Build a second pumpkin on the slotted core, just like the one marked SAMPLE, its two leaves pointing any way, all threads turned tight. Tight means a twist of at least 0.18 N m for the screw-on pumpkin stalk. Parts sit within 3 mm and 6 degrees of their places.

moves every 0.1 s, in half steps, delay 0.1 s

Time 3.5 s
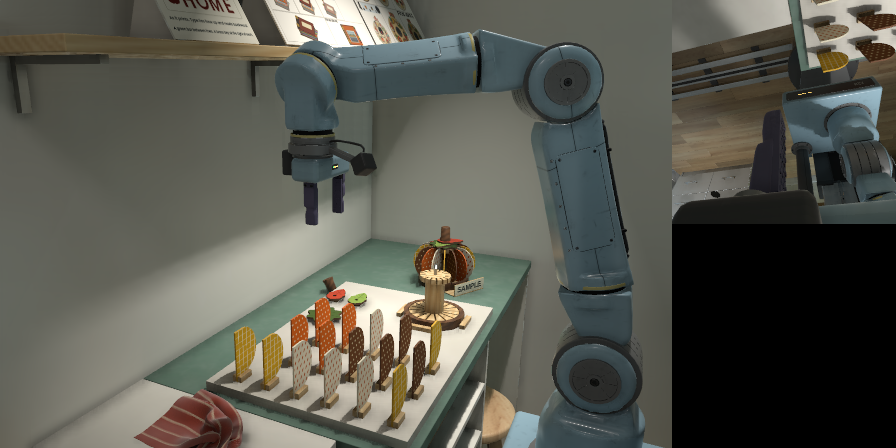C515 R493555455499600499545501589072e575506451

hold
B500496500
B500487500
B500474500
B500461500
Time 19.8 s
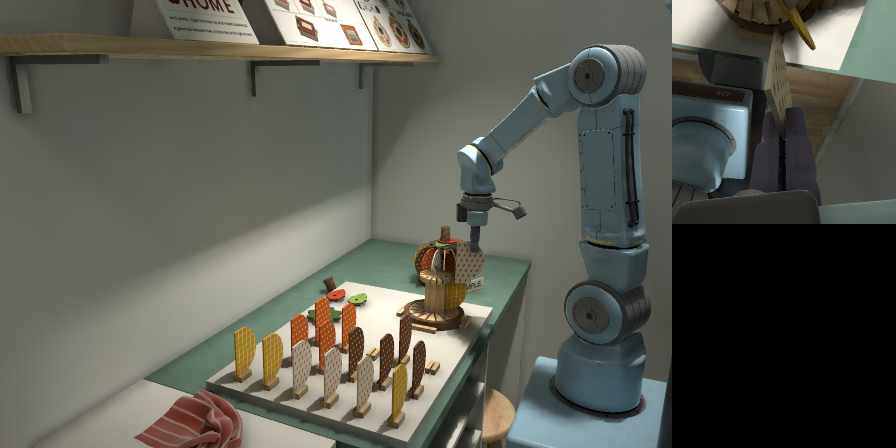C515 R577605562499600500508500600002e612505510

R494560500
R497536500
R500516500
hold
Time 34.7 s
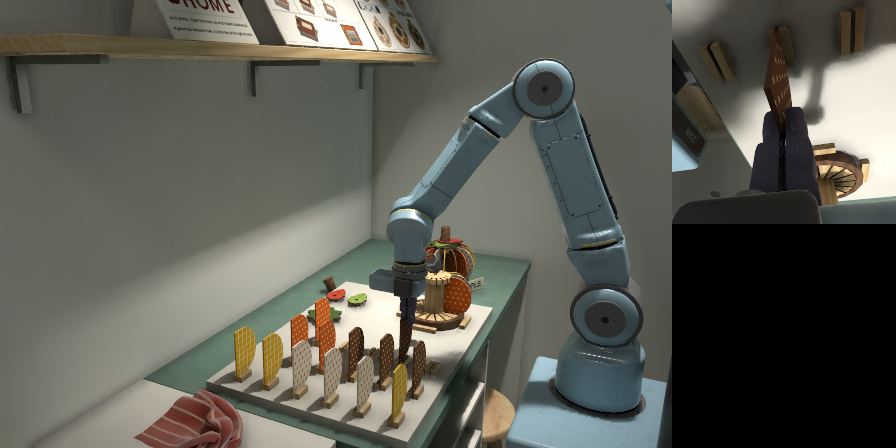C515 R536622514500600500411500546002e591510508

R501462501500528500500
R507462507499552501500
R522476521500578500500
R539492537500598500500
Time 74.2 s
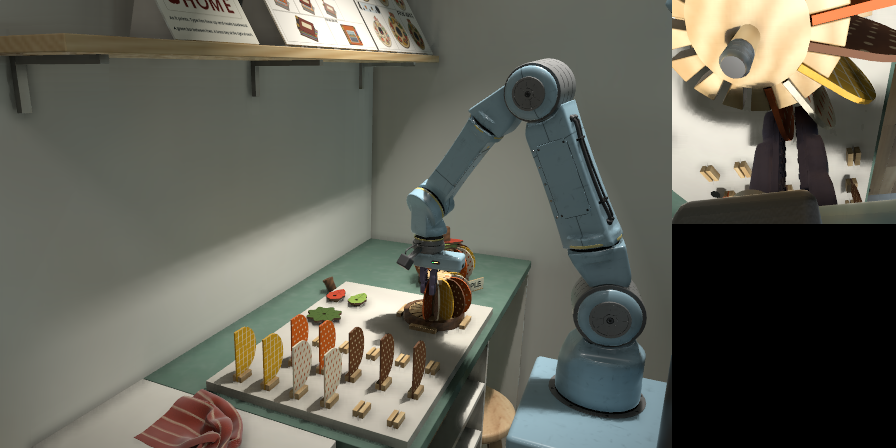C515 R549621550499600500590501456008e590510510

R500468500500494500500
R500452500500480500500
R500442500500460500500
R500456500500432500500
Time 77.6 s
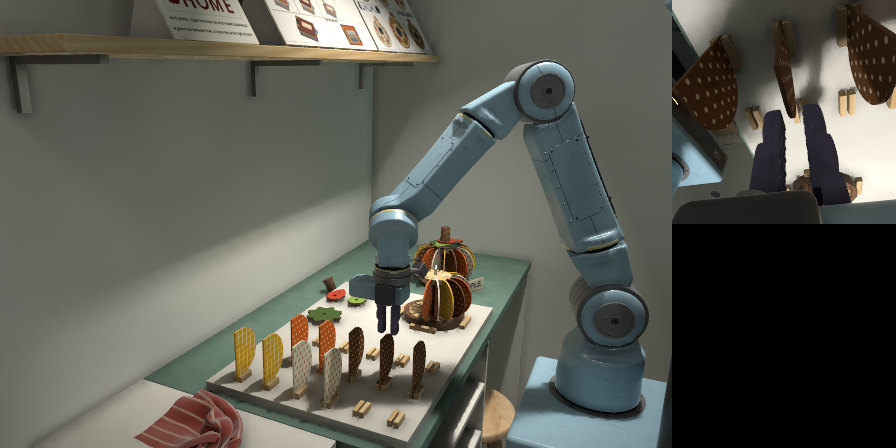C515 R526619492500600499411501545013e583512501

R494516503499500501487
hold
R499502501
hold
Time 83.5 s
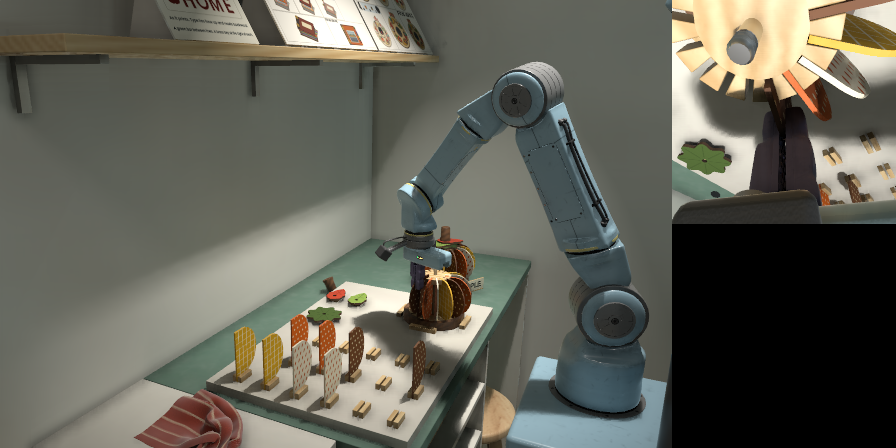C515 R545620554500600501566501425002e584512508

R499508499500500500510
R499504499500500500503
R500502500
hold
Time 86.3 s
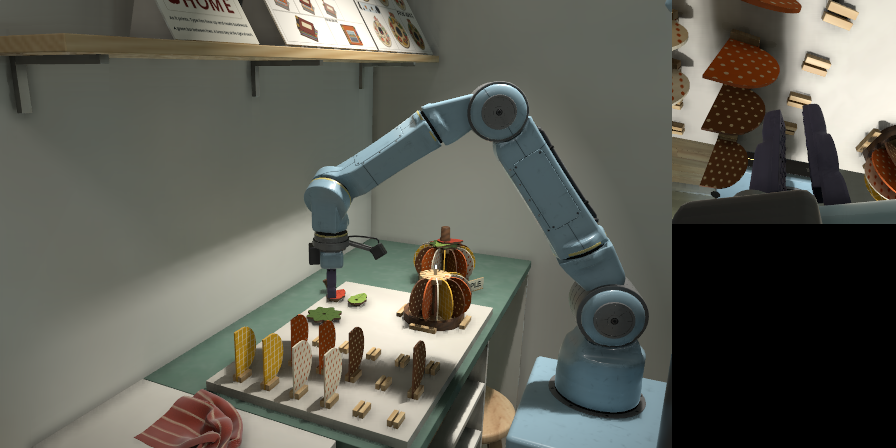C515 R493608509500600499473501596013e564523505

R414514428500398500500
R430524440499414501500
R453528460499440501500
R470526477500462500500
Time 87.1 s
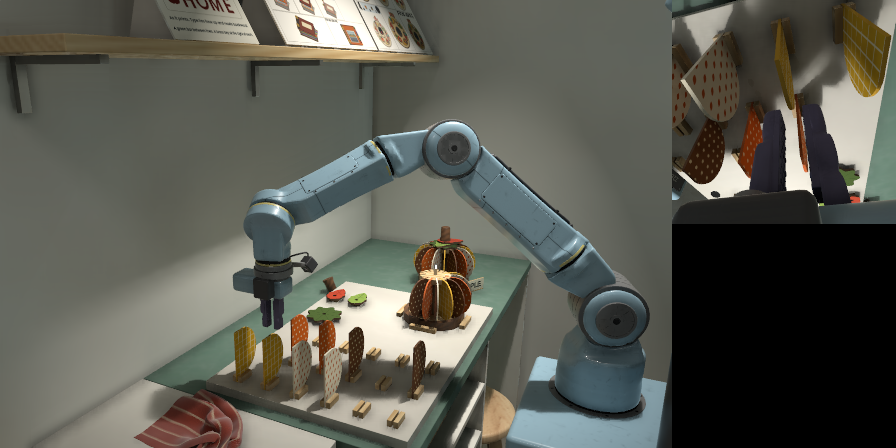C515 R474614492500600500411500545013e549535504

R500502500
R501508501
R501518501
R501530501
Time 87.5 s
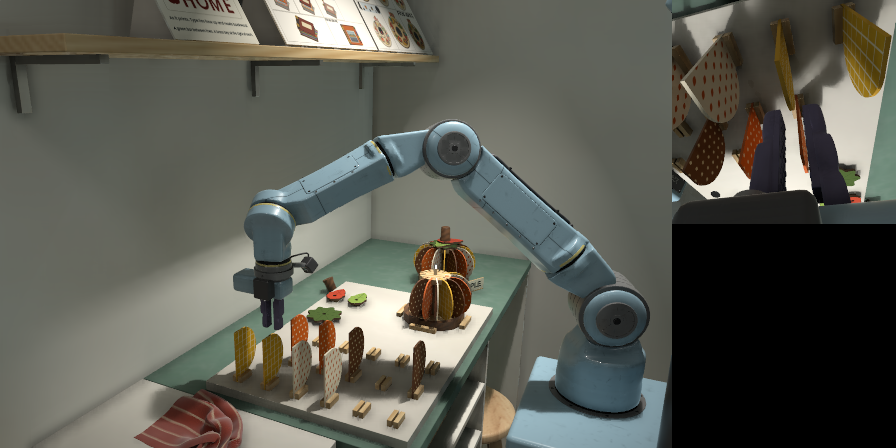C515 R473615492500600500411500545013e549536504

R500538500499502499500
R497530503
R494516503500500500487
R497506503
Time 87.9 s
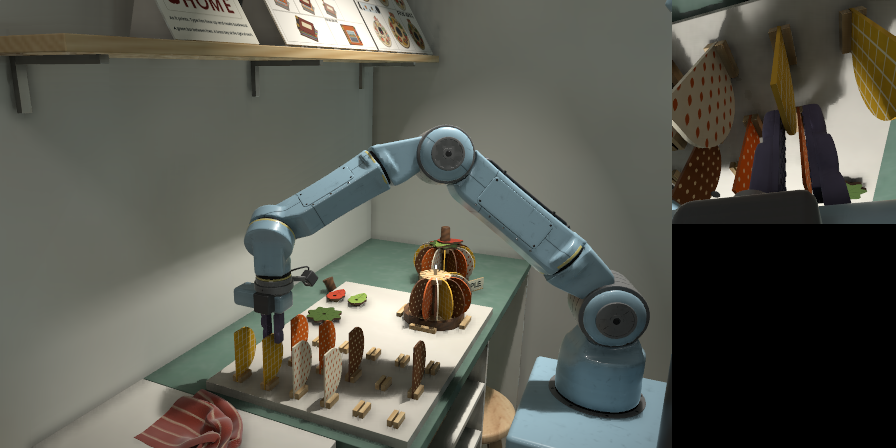C515 R473622492501600499411501546013e547539505

hold
hold
hold
hold
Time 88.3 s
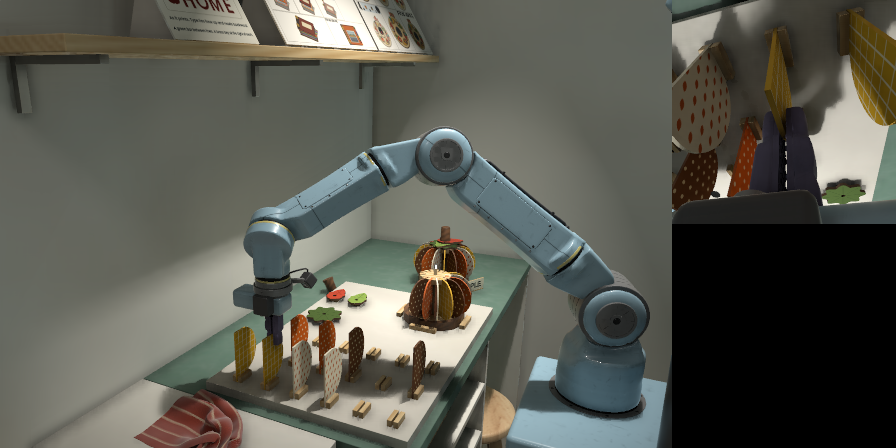C515 R473622492500600499411501546002e547539505

R500498500
R500486500500502500500
R499466499500508500500
R499436499500528500500
R500406500500550503500
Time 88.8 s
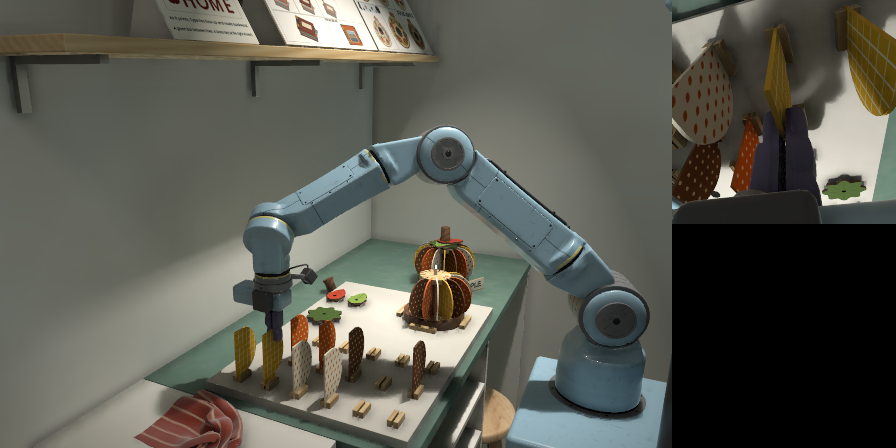C515 R473617492501600499414501550002e549536504

R501398499500572503500
R499410501500592500500
R501438501500604500500
R507464507500608500500
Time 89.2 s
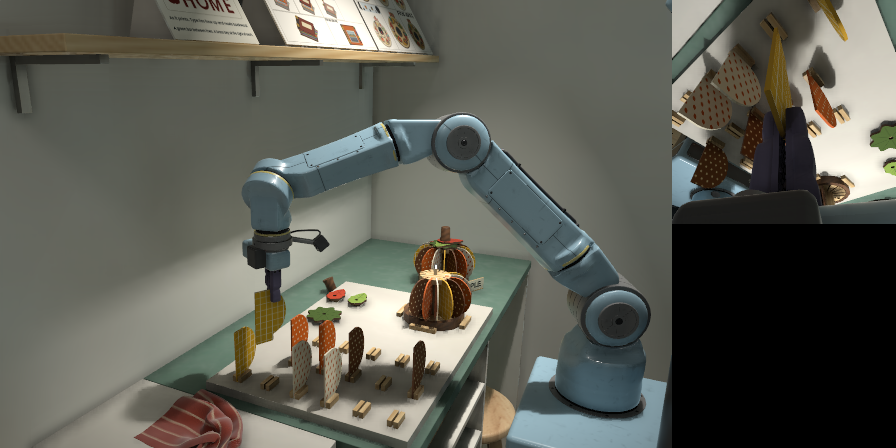C515 R473597493499600499457501590002e554531498

R520484519500608500500
R536496538500606500500
R558500558500608500500
R576500576500610500500
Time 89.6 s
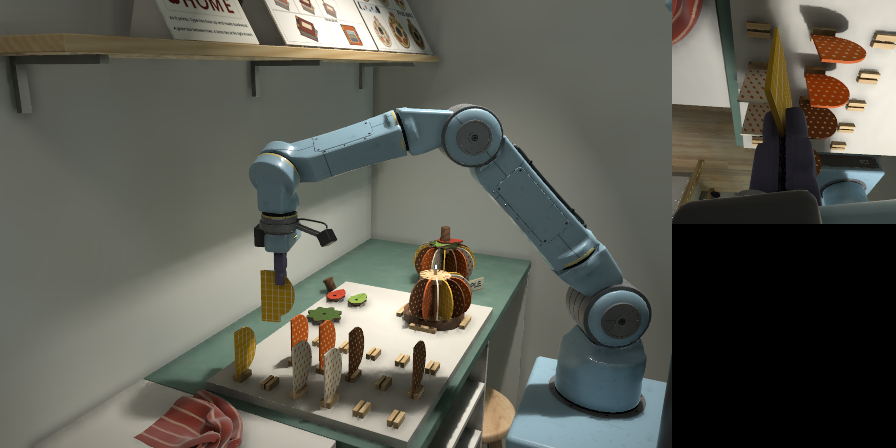C515 R479594498499600499536501593002e561525496

R588500587500610500500
R594498593500610500500
R594498593500608500500
R594500593500608500500
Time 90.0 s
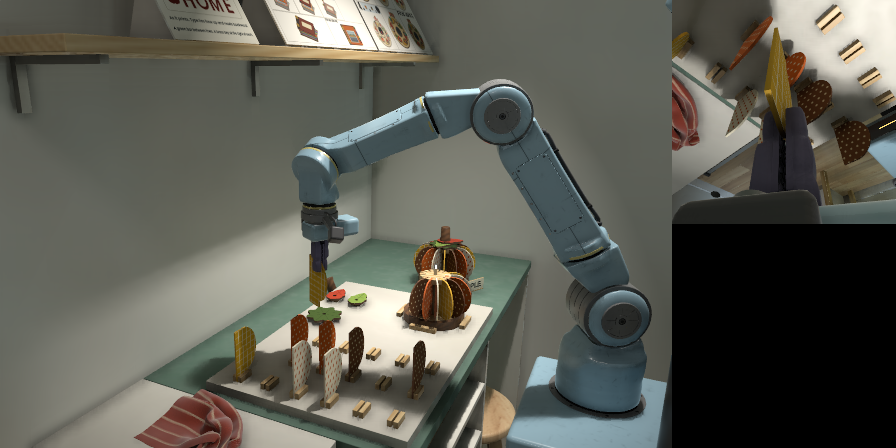C515 R498594518498600500593501536002e575516499

R594508593500608500500
R595520594500610500500
R598544594499608499500
R598564592499606499500
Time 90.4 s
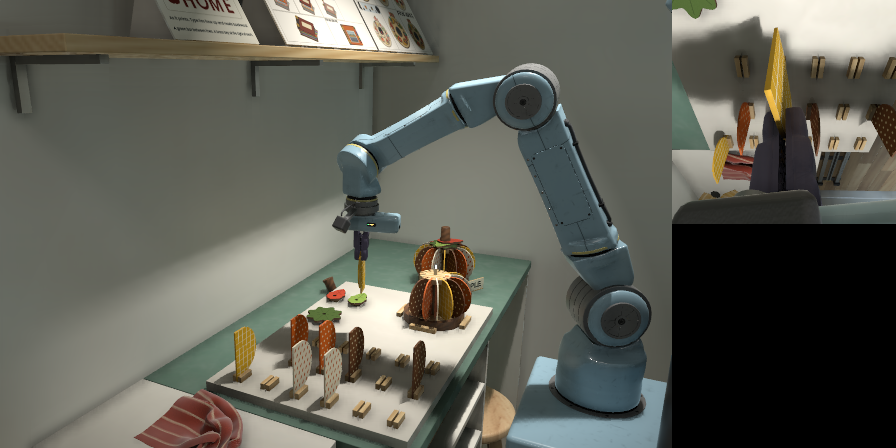C515 R518597538499600500590502457002e583512502

R586576580500596500500
R573576565501584499500
R550558546501558499500
R532538531500536500500
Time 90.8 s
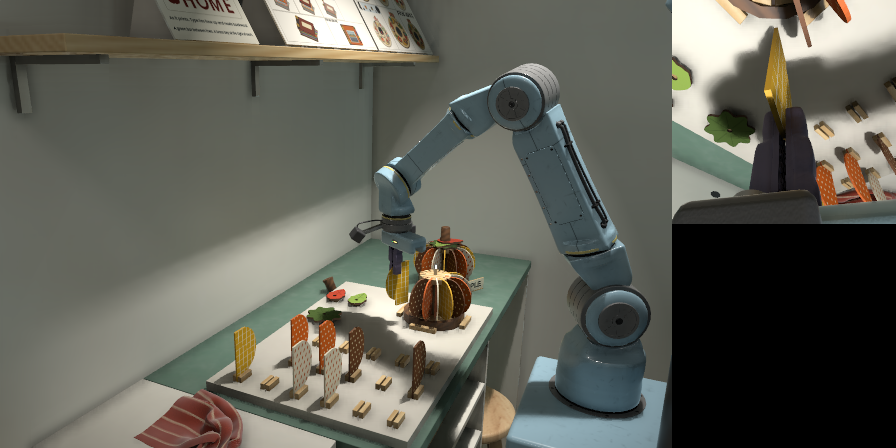C515 R535613555500600500543500410002e579514506

R514516514500516500500
hold
hold
hold
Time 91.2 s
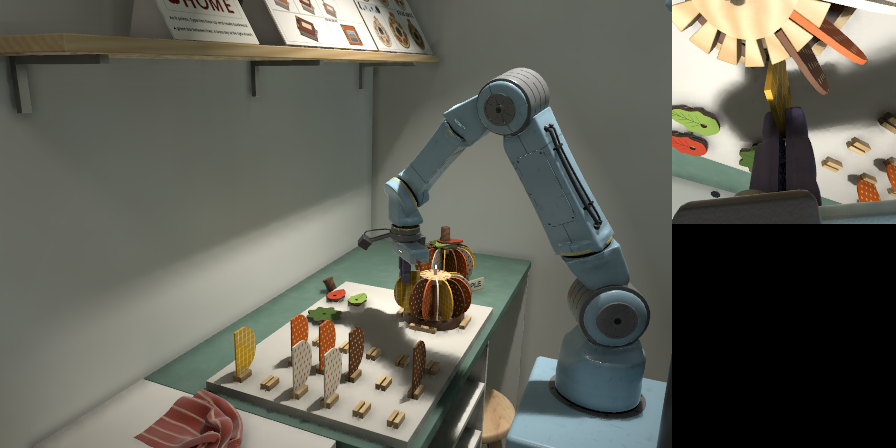C515 R538617558500600500532500405002e577515507

hold
hold
hold
R499500499
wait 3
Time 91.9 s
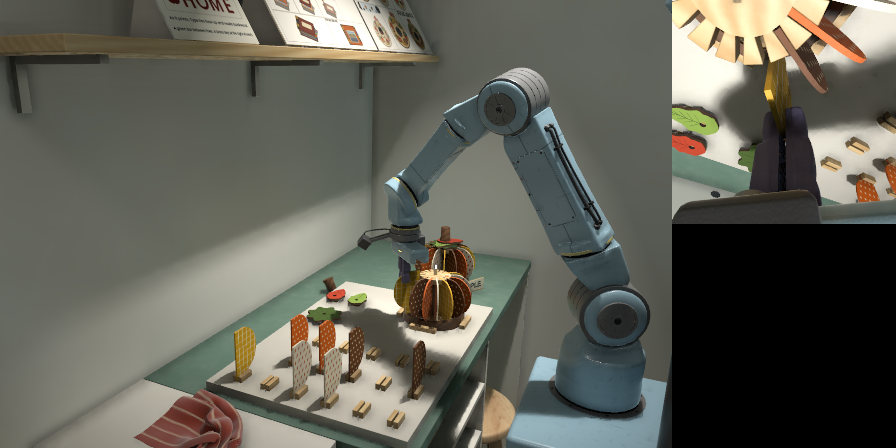C515 R538617557500600500533500406002e577515507

hold
R504500501501502501500
R507500501
R509500503
R507500504
R510500504
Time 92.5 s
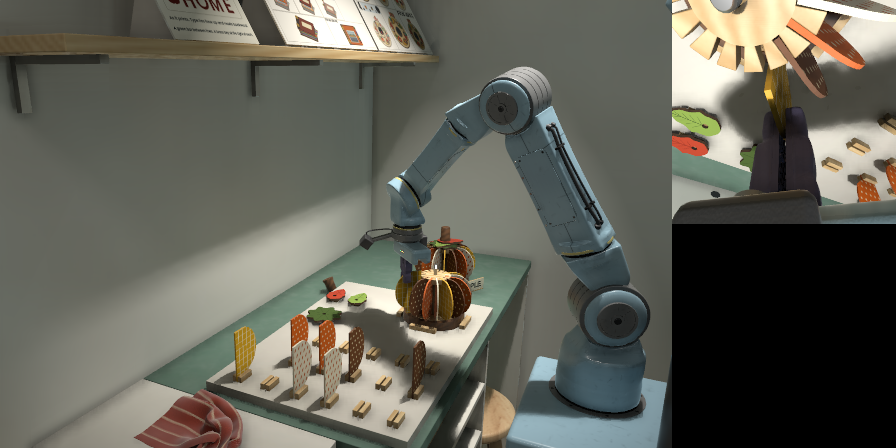C515 R539617558499600501532501405002e578514507

R513502504
R500500500500500500500
hold
hold
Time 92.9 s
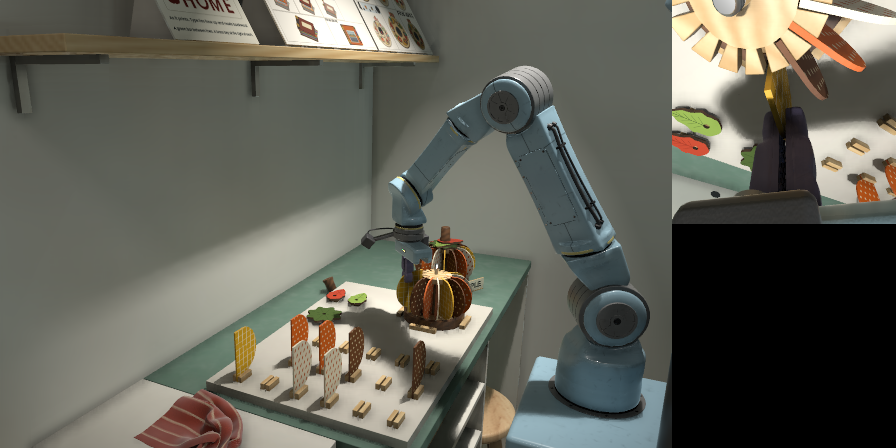C515 R539616558499600501532501405002e579514507

hold
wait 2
R501502501
R500502500499500499500
R497502500
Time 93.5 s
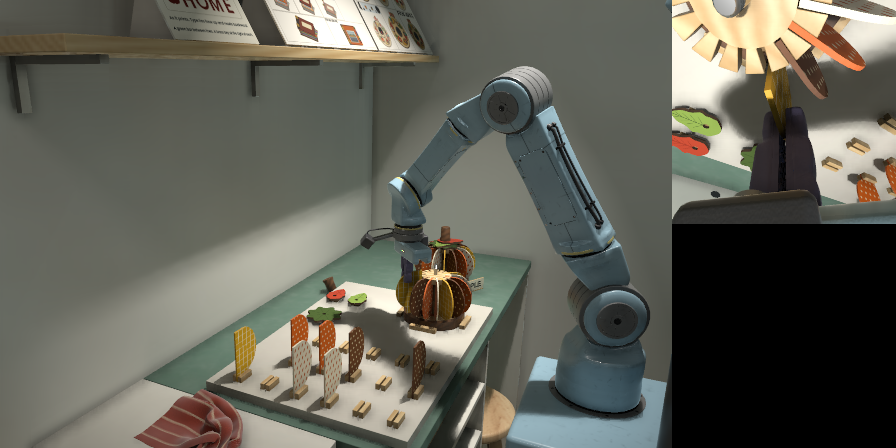C515 R539617558499600500532501405002e578514507

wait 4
R499500499
R500500500
R504500501
R509500503
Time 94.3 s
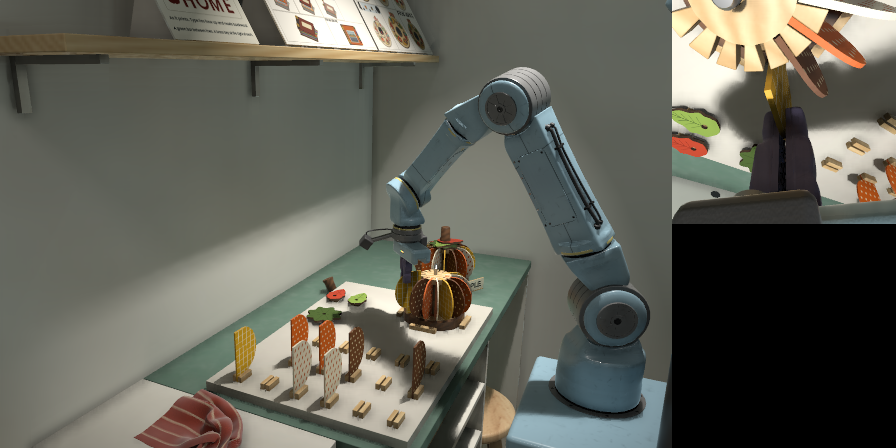C515 R539617558499600500532500405002e578515507

R510500504
R513500504
R513500504
R509502503
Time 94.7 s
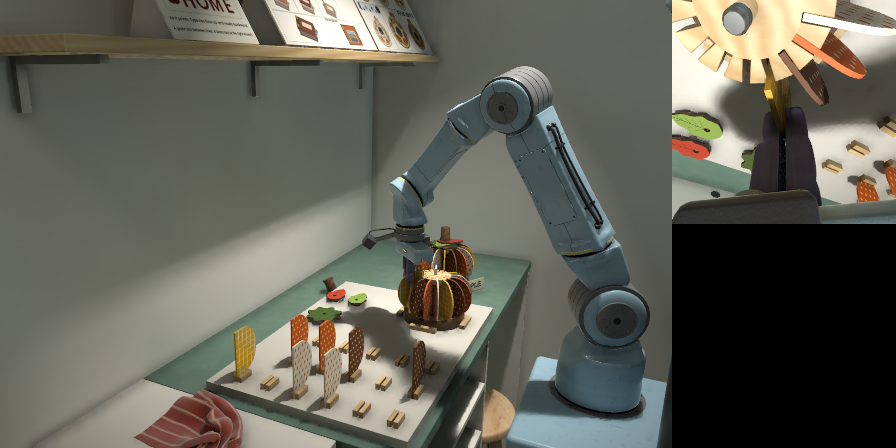C515 R541617559499600500532500405002e579514508

R506504503
R504506501
R503508500
R500508500
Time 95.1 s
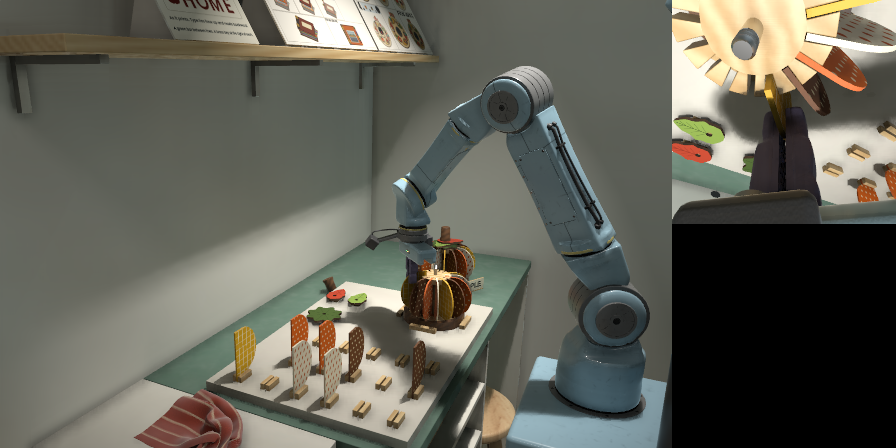C515 R542618559499600500532500405002e579514508

R500510500
R499510499
R499510499
R500508500500500500510
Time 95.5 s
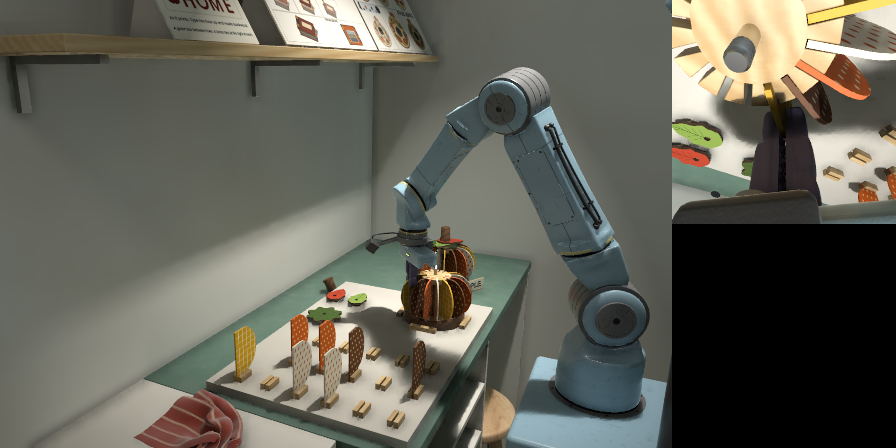C515 R542620559499600500532500405002e578515509

R500504500500500500503
hold
hold
hold
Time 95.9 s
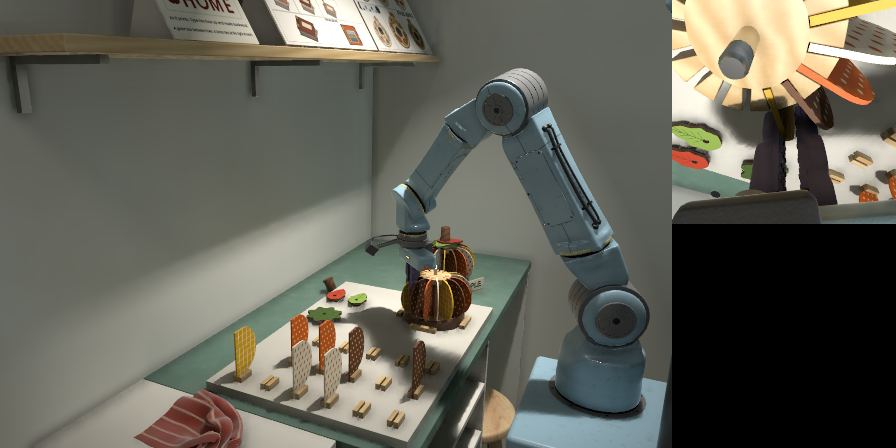C515 R542621559500600500532501405008e577515509

hold
R499500501
R499496504
R500484503
R500468500500496500500
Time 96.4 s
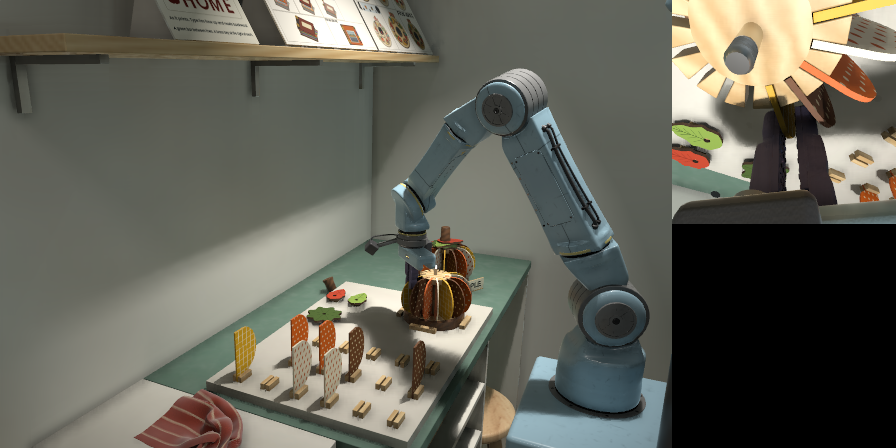C515 R542619559500600500532500405008e578515509

R500450500500480500500
R499444501500460500500
R500456500500434500500
R499478499500412500505
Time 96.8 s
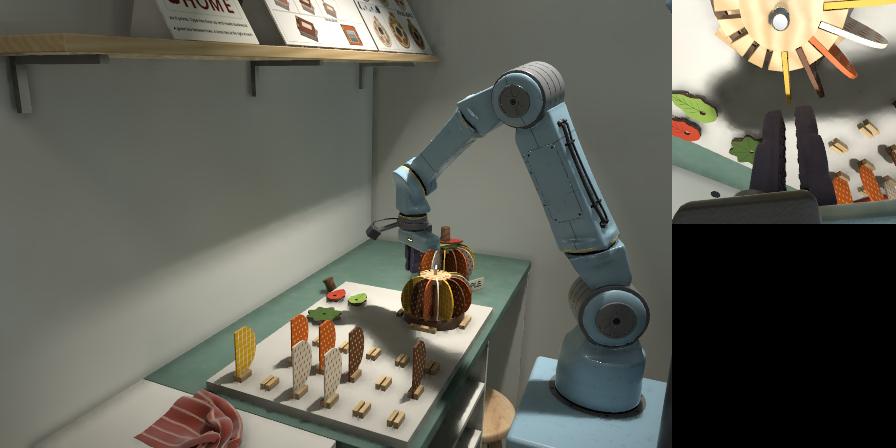C515 R542609559499600500559501419008e586511508

R497494494500400500500
R493500485499392499500
R480502464499388499500
R468500441500388500500
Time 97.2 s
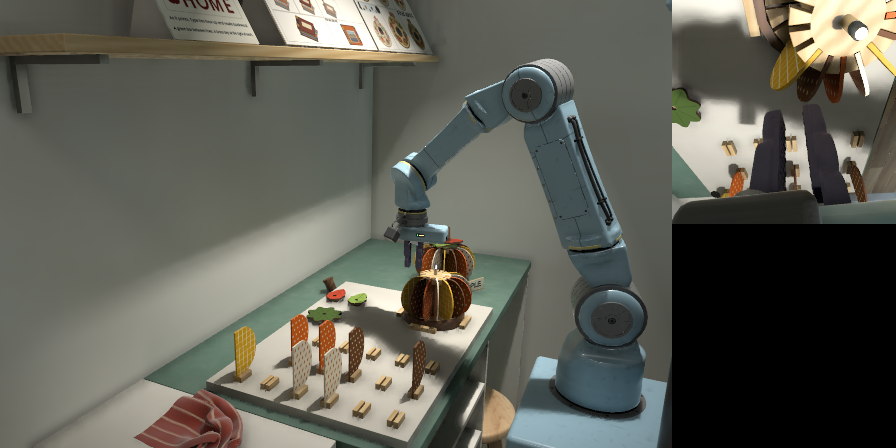C515 R539608555499600499599501486013e589510510

R457500417500390500500
R449500401500390500500
R444502391500390500500
R443500386500388500500
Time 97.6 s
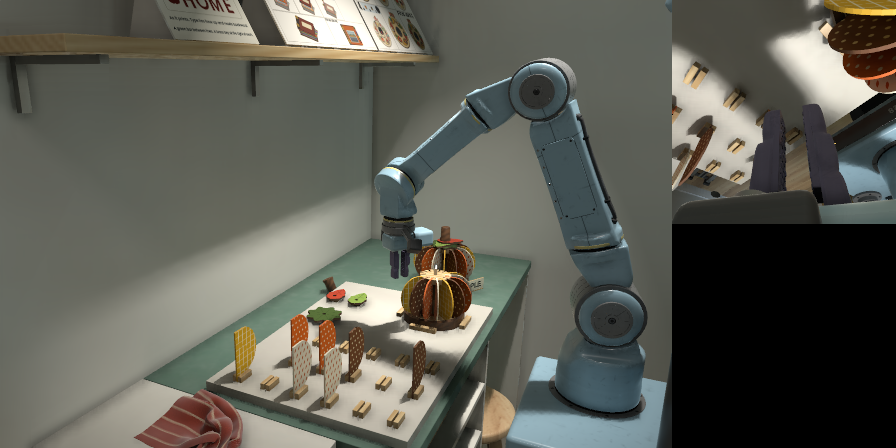C515 R529608535500600500577501564013e589510506

R441500388500388500500
R441502388499390499500
R443500389499392501500
R441500388499390501500
